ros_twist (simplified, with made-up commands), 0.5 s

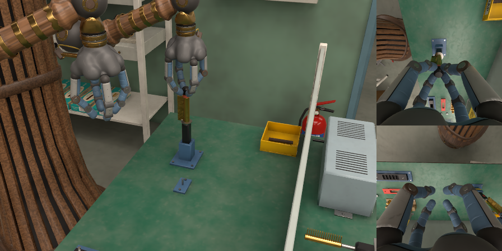R 572 -24 1074, 0 0 -100, 33 95 0, 36, tips 0 -28 179, 27 0 179, 0 28 179, -28 0 179. L 573 286 1031, 0 0 -100, 37 93 0, 19, tips 0 18 178, 20 0 178, 0 -20 178, -18 0 178. Camera 1369 -505 1550, -61 61 -50, 71 70 -1

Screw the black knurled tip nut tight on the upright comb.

right_twist: {linear: {x: 0.000, y: 0.000, z: 0.000}, angular: {x: 0.00, y: 0.00, z: 0.00}}
right_gripper: {position: 0.035}
right_thumb: {thumb_x: 0.000, thumb_y: 0.000, thumb_z: 0.000}
right_index: {index_x: 0.000, index_y: 0.000, index_z: 0.000}
right_middle: {middle_x: 0.000, middle_y: 0.000, middle_z: 0.000}
right_ring: {ring_x: 0.000, ring_y: 0.000, ring_z: 0.000}
left_twist: {linear: {x: -0.001, y: 0.000, z: 0.002}, angular: {x: 0.00, y: 0.00, z: 0.18}}
left_gripper: {position: 0.022}
left_thumb: {thumb_x: 0.000, thumb_y: 0.027, thumb_z: 0.014}
left_index: {index_x: 0.039, index_y: -0.005, index_z: 0.021}
left_middle: {middle_x: -0.005, middle_y: -0.041, middle_z: 0.022}
left_ring: {ring_x: -0.039, ring_y: 0.007, ring_z: 0.021}
